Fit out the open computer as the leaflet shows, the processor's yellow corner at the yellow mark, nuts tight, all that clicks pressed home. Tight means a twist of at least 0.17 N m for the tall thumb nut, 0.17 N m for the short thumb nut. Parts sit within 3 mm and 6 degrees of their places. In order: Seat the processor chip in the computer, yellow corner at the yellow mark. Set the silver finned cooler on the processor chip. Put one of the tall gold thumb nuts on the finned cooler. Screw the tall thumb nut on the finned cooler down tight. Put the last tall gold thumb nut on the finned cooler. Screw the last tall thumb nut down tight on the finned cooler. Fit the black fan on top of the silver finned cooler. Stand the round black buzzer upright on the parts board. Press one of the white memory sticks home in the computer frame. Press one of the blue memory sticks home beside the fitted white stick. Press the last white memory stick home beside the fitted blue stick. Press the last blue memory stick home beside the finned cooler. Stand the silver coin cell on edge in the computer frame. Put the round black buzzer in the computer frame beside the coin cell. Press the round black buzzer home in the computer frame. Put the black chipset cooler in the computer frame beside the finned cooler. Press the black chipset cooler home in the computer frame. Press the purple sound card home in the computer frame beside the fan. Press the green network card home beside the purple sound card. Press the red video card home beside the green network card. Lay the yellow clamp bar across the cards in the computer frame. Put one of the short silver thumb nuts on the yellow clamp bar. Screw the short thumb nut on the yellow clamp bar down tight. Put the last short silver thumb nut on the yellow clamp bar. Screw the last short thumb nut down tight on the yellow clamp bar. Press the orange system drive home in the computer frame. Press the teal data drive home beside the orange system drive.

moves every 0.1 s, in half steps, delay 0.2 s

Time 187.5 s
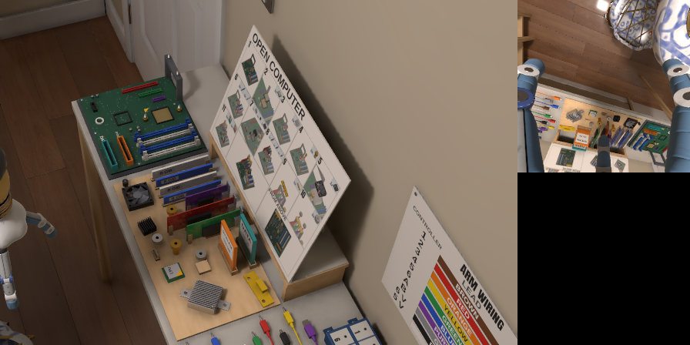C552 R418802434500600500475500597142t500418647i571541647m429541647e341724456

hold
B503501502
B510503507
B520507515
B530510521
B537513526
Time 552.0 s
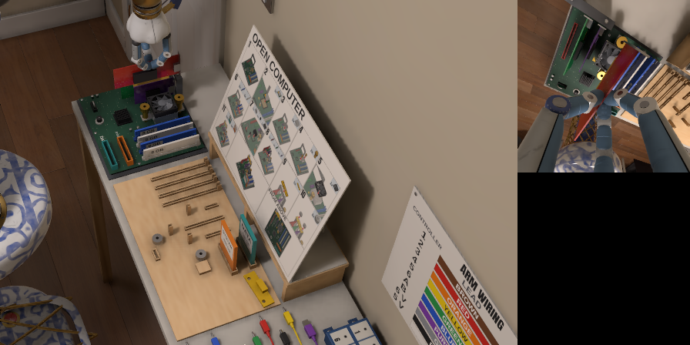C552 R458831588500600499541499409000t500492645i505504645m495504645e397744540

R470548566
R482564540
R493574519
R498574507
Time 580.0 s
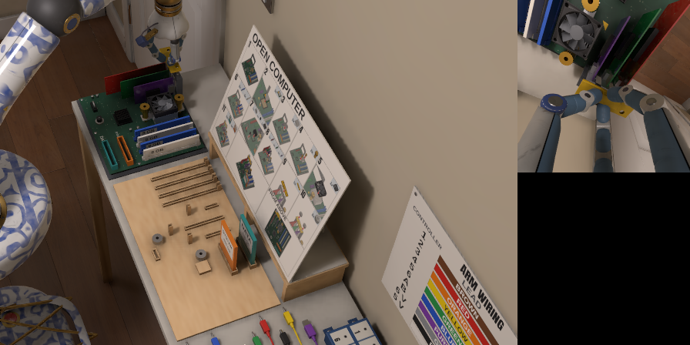C552 R469848603499600500458500591009t500489645i512506646m488506646e424760540

hold
hold
R503506500501500502500
R504514499503498503500
R504520499
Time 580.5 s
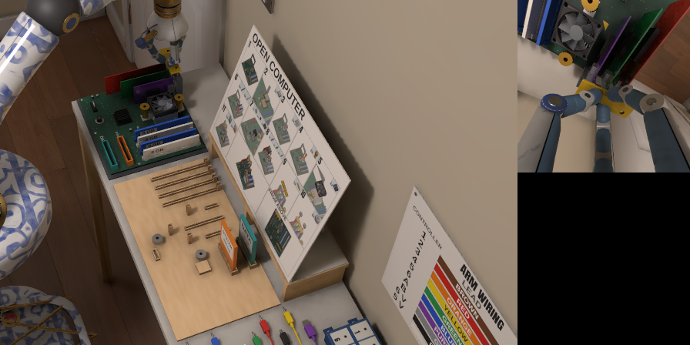C552 R469848603500600500458500591009t500489645i512506646m488506645e424760540

R502520499
R498516501i485496492m514495492
R500510500
hold
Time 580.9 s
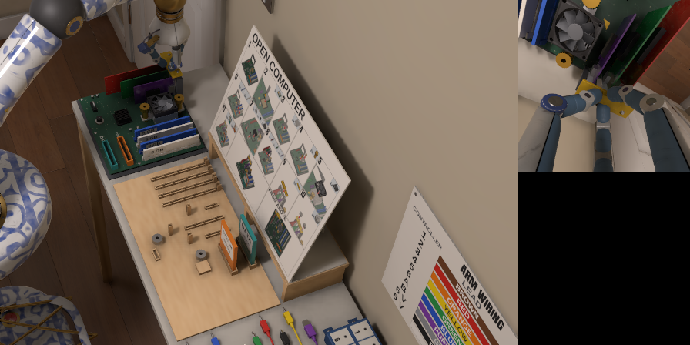C552 R470852603498600501457498590009t500489645i512506646m488506645e426761540

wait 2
R500500500t500503499i493498497m507498497
Rt500499500i499500500m501500500
R498498501i501500500m499500500
Rt500498500i501501500m499501500
R500500500t500498500i501501500m498501500
Rt500497500i502502500m498502500
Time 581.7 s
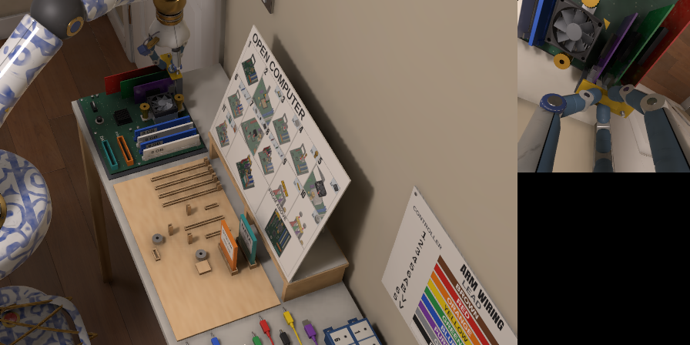C552 R470852603498600501457498590013t500488645i513507646m487507646e425761540

Rt500497500i503503500m497502500
hold
Ri502501500
Rt500499500
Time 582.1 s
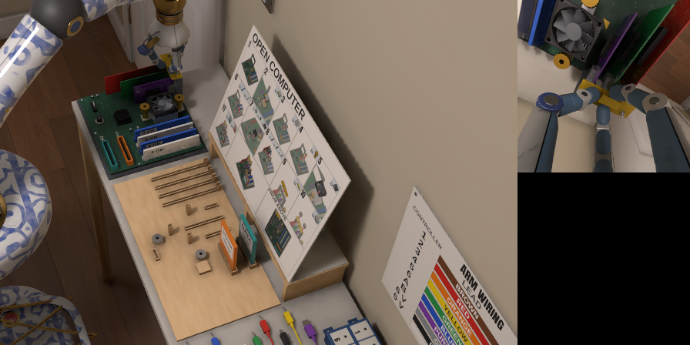C552 R470852603498600501457498590018t500485645i516509646m484508646e426761540

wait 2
R500482500
R499466493t500496500i502501500m498502500
R500458463500494500500t500494501i503502500m497502501
R502464429499490498500t500494501i503502500m497502501e485444455
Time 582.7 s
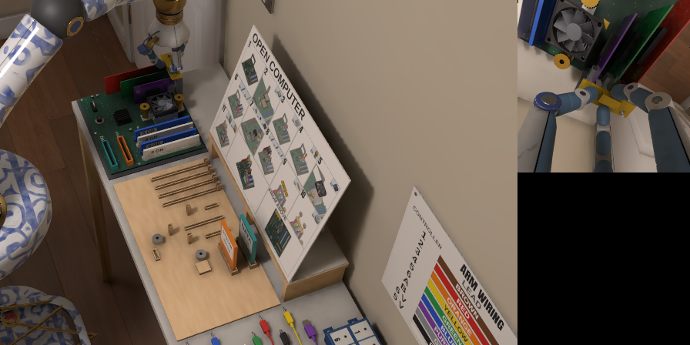C552 R470850603499600501457498590021t500484645i517510646m483509646e425760539

R503484402499486498500t500496501m497502501e484440445
R501508388498486501500
R503518384498484501500i501501500
R501518385499484498500
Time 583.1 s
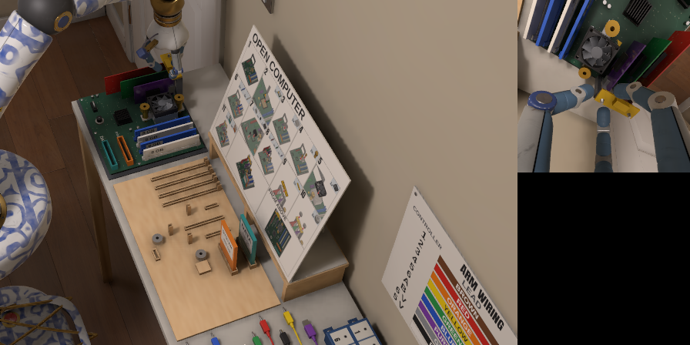C552 R470845587499600501450499587030t500477646i520511646m480511647e422748528

R501518385499484498500t500499500
R503518384497484500500
R503518384498484501500
R501518385498486501500
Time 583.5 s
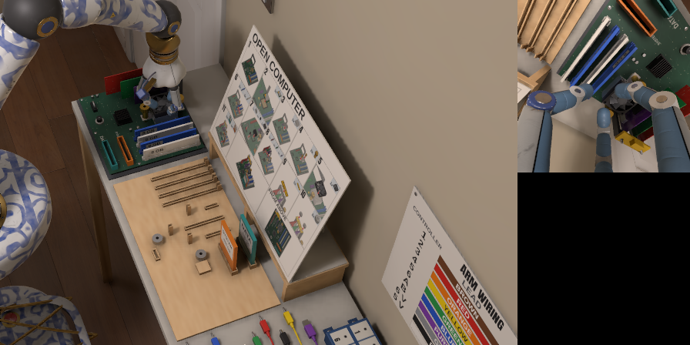C552 R471849562500600501440499580032t500476646i521512646m479512647e420740515

R501520385497486500500
R501520385497484500500
R501518385497484500500
R501518385497484500500
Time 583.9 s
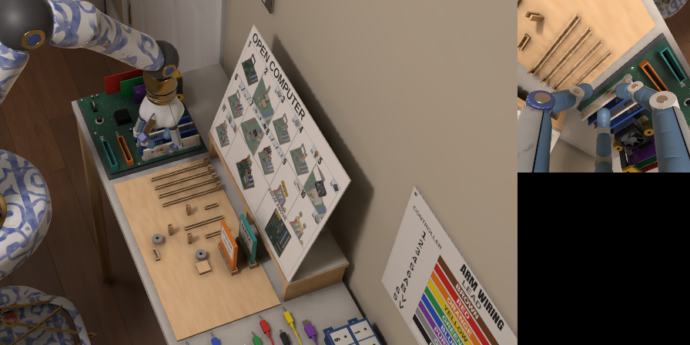C552 R471854537500600501431499573032t500476646i521512646m479512647e419736503

R503518387499486498500
R503520387500486500500
R502524390497486500500
R501528404497486500500
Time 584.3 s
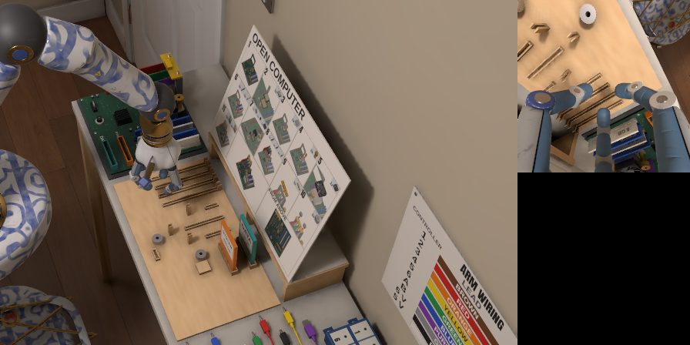C552 R471858513500600501424500565032t500476646i521512646m479512647e420735493

R500532436
R501534470500496500500
R501524492
R499514498
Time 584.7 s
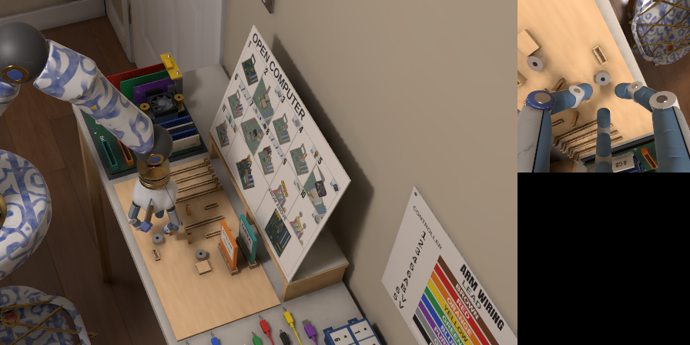C552 R471864496499600500419499558032t500476646i521512646m479512647e424737487

hold
hold
hold
R501512502
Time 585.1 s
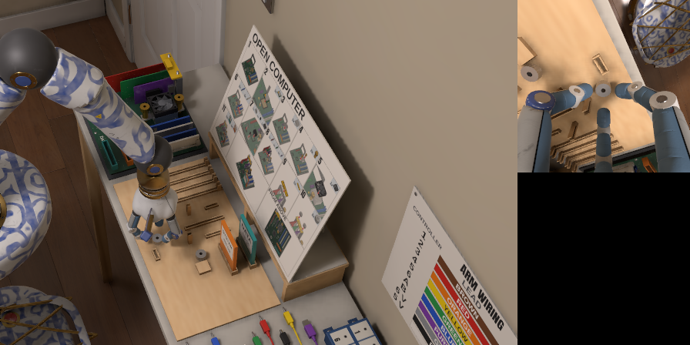C552 R471867495499600500418500558032t500476646i521512646m479512647e425738487

R501522502
R503526500
R502522499499500498500
R500516500
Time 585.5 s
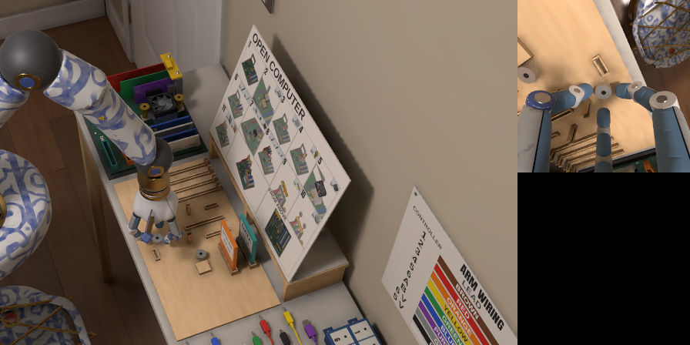C552 R471870495499600500418500558032t500476646i521512646m479512647e428740487

R500508500
hold
hold
Rt500502500i498499500m503499500
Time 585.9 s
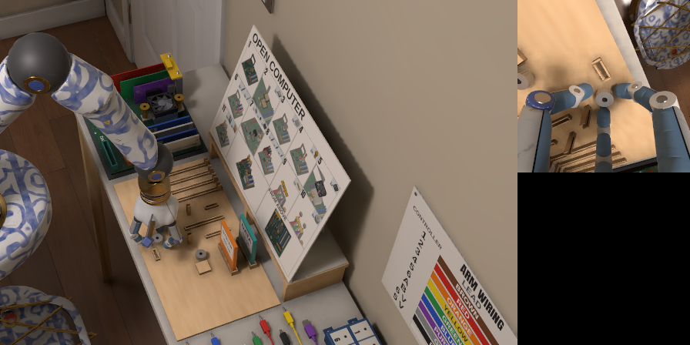C552 R471873495500600499418500558032t500476646i521512646m479512647e429741487

Rt500507500i493496500m505497500
Rt500509500i494496500
Rt500504500i496497500m505497500
Rt500504500i496497500m505497500
Rt500504498i493495496m507496496
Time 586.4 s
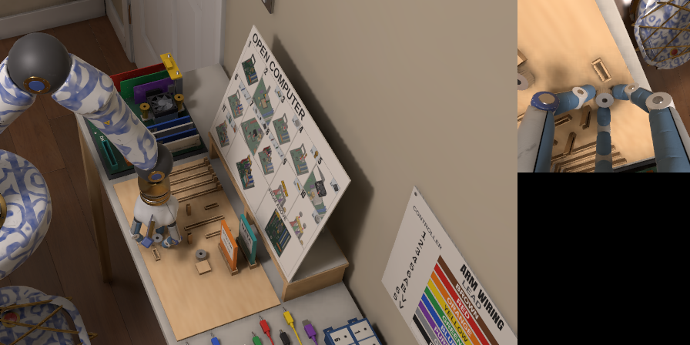C552 R471873495500600499418500558021t500483646i516510647m483510647e429741487

Rt500510495i486492492m513492492
Rt500514492i481489488m518490488
Ri482490489
Rm517491490
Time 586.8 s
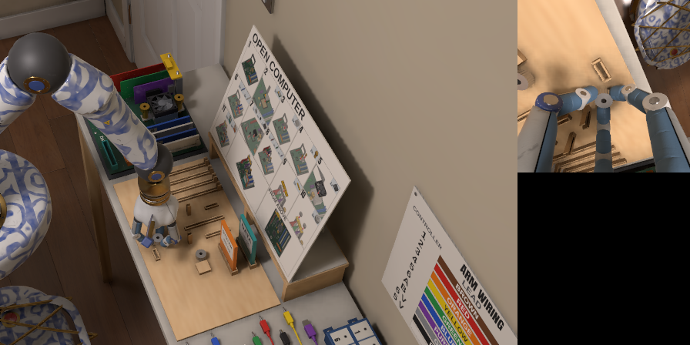C552 R471873495500600499418500558017t500484646i514508646m486508646e429741487

hold
hold
R500482500e487490506
R500462506
R500434521500498500500
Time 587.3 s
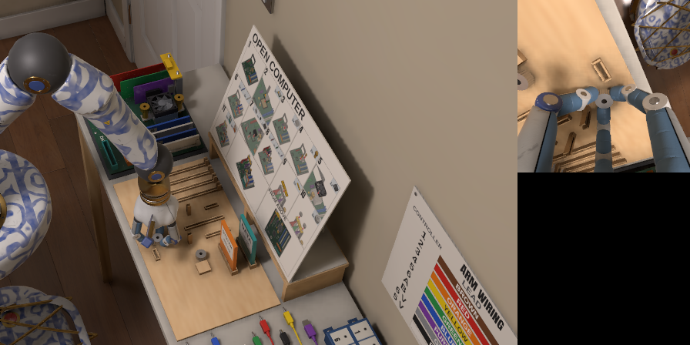C552 R471873495500600499418500558016t500484645i514508646m486508646e428740488

R500418543500496500500
R498430574500492500500t500514493i481489488m517490489
R497452598500488500500t500516492i479487486m520489487
R497472613498486501500t500518490i476486483m522487485
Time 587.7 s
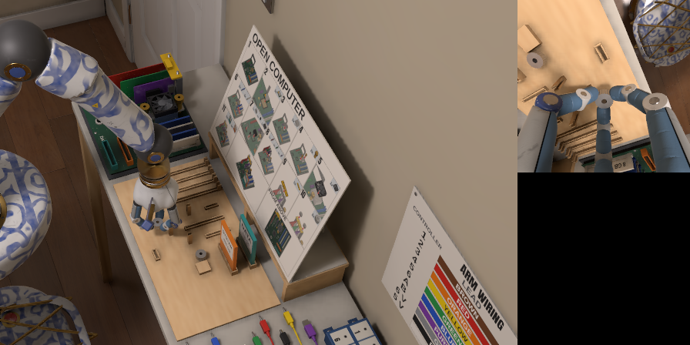C552 R471858502501600499417501556016t500484645i514508646m486508646e418734491

R497480616500488500500m523487485
R497486616501486502500
R497486616501486502500i476486483
R497486619500486500500
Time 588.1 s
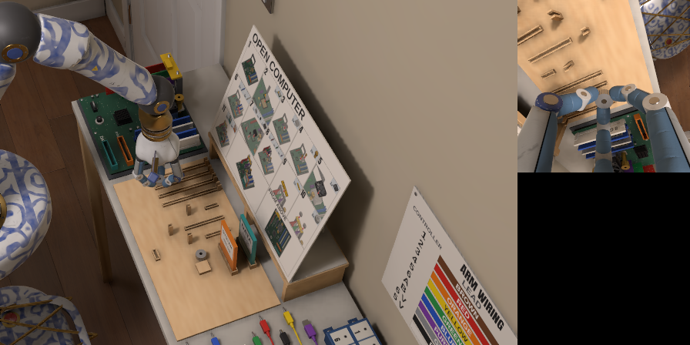C552 R471853525501600498412501548016t500484645i514508646m486507646e418735500

R496486617502486499500
R496486617503486500500
R497484616503488500500
R497484616502486499500
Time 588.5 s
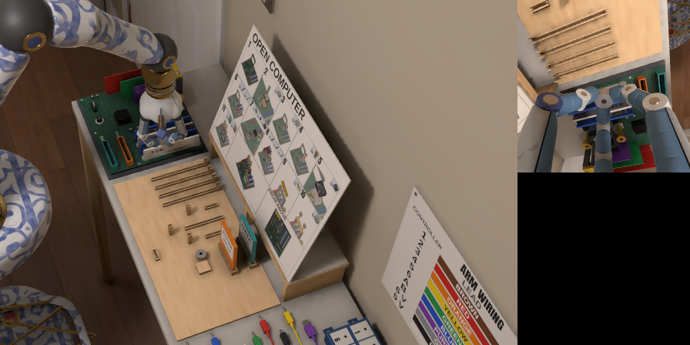C552 R470850550501600498408501538016t500484645i514508646m486507646e421739510

R497486616502486499500
R496486615500488500500
R497486616500486500500
R496486617502486499500
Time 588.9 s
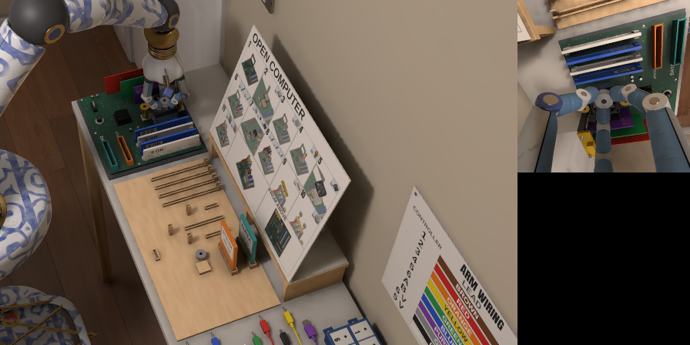C552 R470846575501600498404501529016t500484645i514508646m486507646e425746522

R497486616503486500500
R498490610502488499500
R498498602502488499500
R498514568
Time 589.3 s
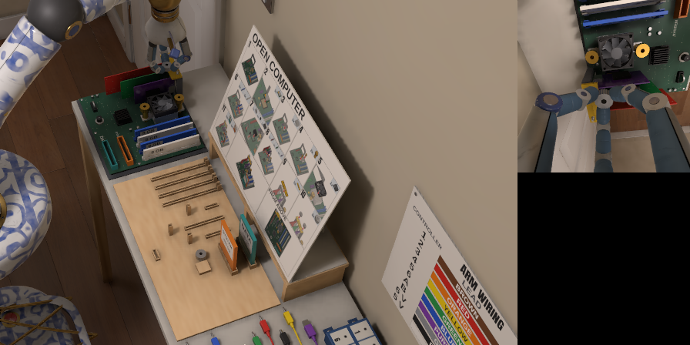C552 R469843600500600498402501519016t500484645i514508646m486507646e428760537

R500528534502496499500
R502524511
R500514503
hold
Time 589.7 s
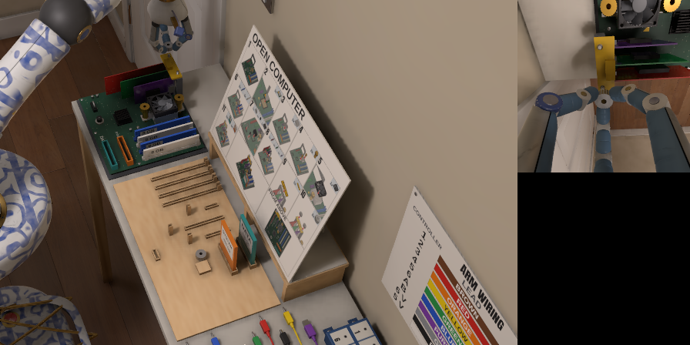C552 R469847613501600498401501515016t500484645i514508646m486507646e428770545

R502500499503500500500t500519490i477485484m523488485
hold
hold
hold
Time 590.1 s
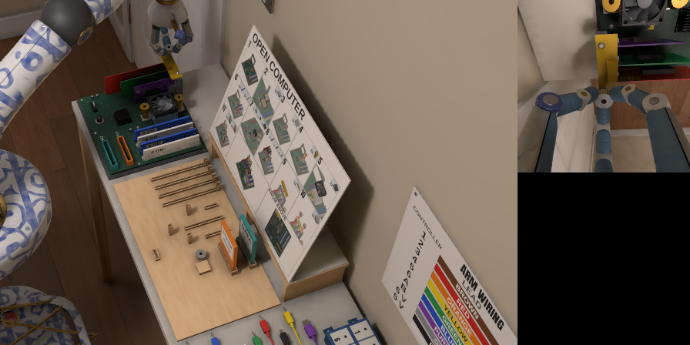C552 R469848613501600499401501515016t500484645i514508646m486507646e428769544

R499504498497500497500
R499508498
R497510500
R499510498500500497500
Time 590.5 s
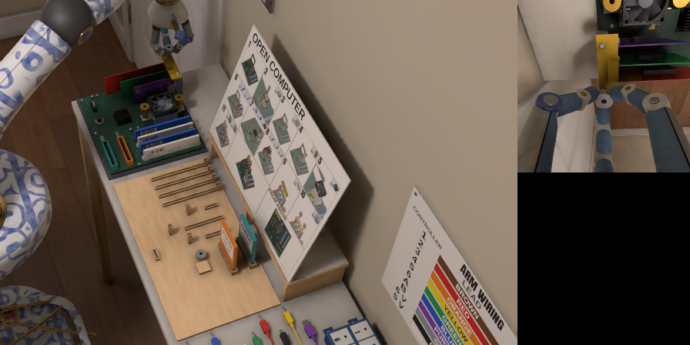C552 R469849613502600498401502514016t500484645i514508646m486508646e428769545

R500510500
R500508500500500500500
hold
hold
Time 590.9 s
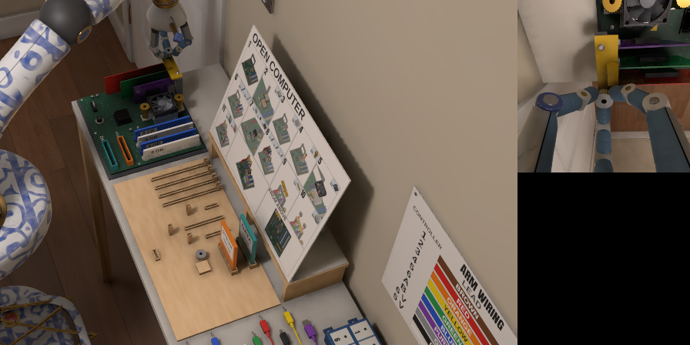C552 R469851613503600498401503514016t500484645i514508646m486508645e428770545

R500502500501518502500t500527482i467480472m532482474
R500502500503538503500t500530479i464478467m536480469
R500502500503562503500t500531478i463478466m536480468
R499500498501578502500
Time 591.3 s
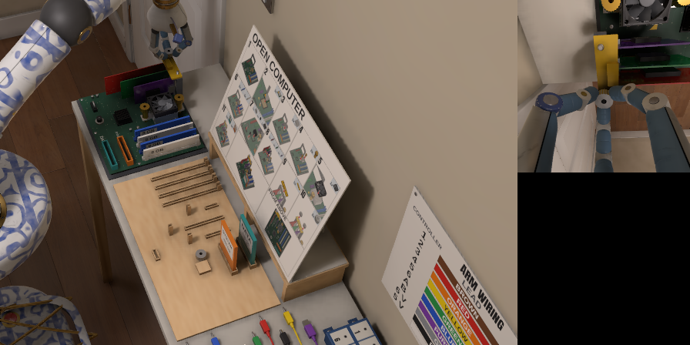C552 R469851613502600499403502523015t500485645i514507645m487508645e428770545

R499500498500586500500i462479465
R499500498500584500500m535479468
R499500498500568500500
R500500500500550500500t500523485i469483476m528483478
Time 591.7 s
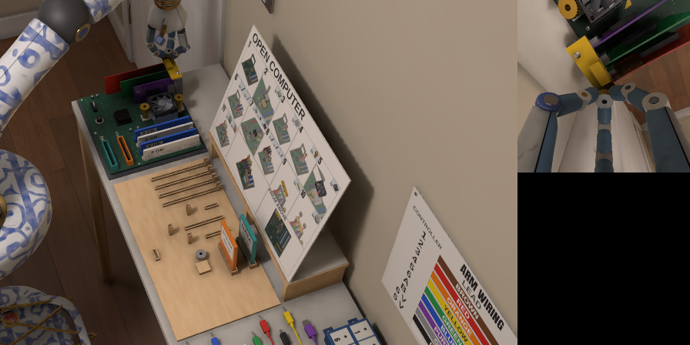C552 R469851613501600499430502572015t500485645i514507645m487508645e426769546

R500500500500528500500t500508496i488493494m511494494
Rt500499500i500499500m500501500
Rt500499500i501500500m499501500
Rt500499500i501501500m499501500
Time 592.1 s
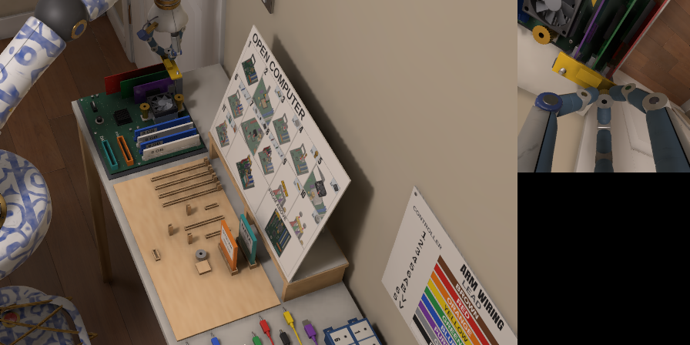C552 R469851613501600499456501590016t500484645i515508646m486508646e425769547

Rt500499500i501500500
hold
Rt500500499i500500499
hold
Rm500500499
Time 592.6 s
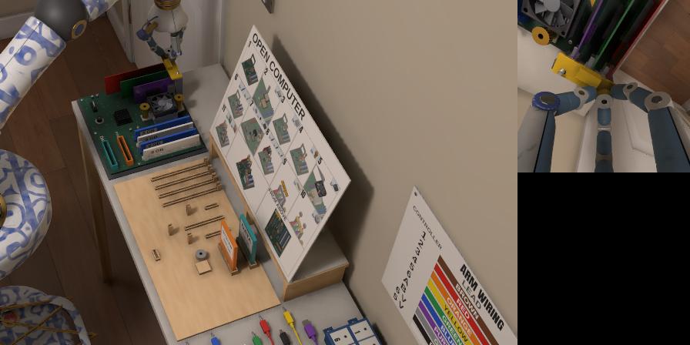C552 R469851613501600499455502589021t500482645i517508646m485510646e425769547

hold
R500496500
R499482498
R499468498t500498502i499501501m499500501
R500474500t500501502i498500501m501499501
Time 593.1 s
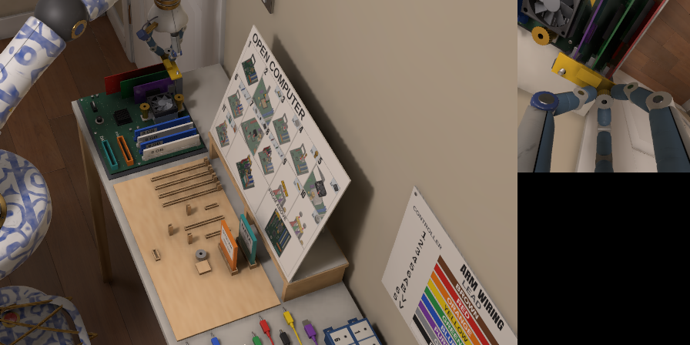C552 R469851613501600499455502589021t500482645i517509645m484510645e425769547

Ri497500501
R500498500t500504501i496498501m503498501
Rt500505500i496498500m503498500
Rt500505500i496497500m504498500
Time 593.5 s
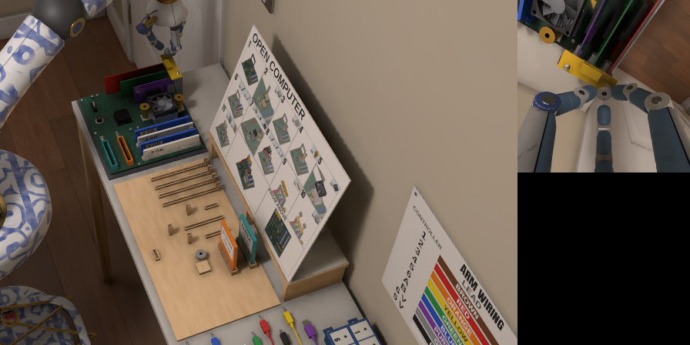C552 R469847613501600499455501589020t500482647i515509646m485509646e424768546

Rt500505500i495497500m504497500
Rt500505500i496497500m504497500
Rt500505500i495497500m504497500
Rt500505500i495497500m504497500
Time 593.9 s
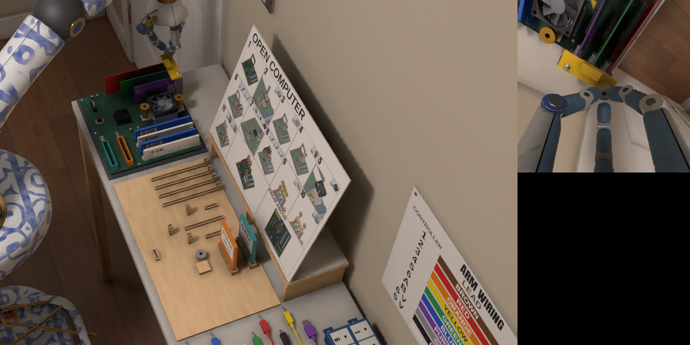C552 R469847612501600499455502589009t500488647i511506647m489507647e424768546

Rt500505500i495497500m504498500
Rm505498500
R500502500t500503499i496497498m503498499
R500510500t500506497i493495496m506496497
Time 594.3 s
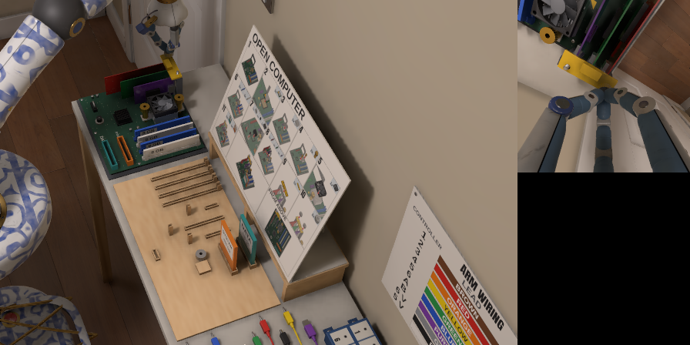C552 R469847612501600499455502589000t500493648i507504648m492505647e424768546

R500518500500504500500
R500516500500522500500i493496496
R502518499500548500500t500518490i478488485m521488485
R502518499500578500500t500529479i466480468m533481469e486502512
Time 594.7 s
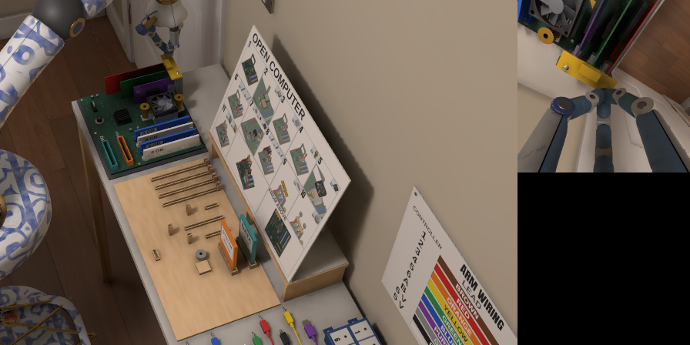C552 R468847613501600499458501591000t500493647i506504647m493504647e424768547

R503516500500600500500t500535472i460477456m539478457e483504514
R503516500500612500500t500533473i461477457m538478459e485506516
R503516500500614500500t500533473i461477457m537478459
R503514500500614500500
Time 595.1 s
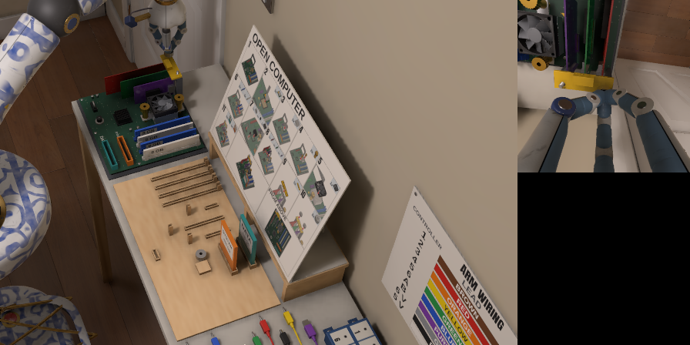C552 R468848613501600499516500599000t500495646i505503646m495504646e421768549

R504514499500614500500
R504514499500614500500
R503514497500614500500
R503514497498614501500
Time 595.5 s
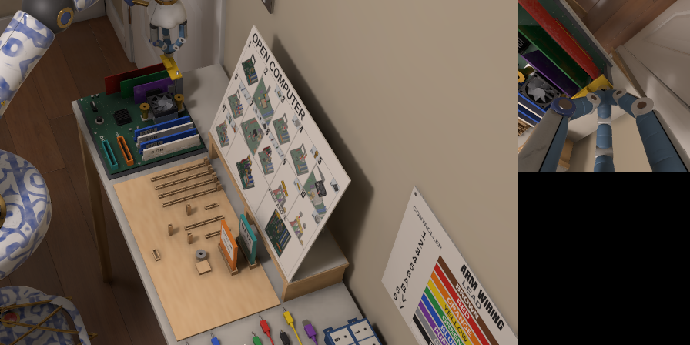C552 R468848613501600500584499555000t500496646i505503646m495504646e418768551

R503514497498614501500
R502514496498614501500
R502514496499614498500
R502516496497614500500
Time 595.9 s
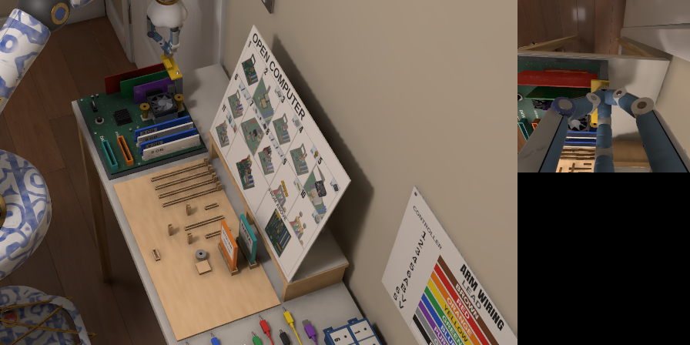C552 R468848613500600500597500475000t500496646i505503646m495504646e416769553

R502516496498616501500
R500516497498616501500
R500516497498614501500
R500516497498614501500
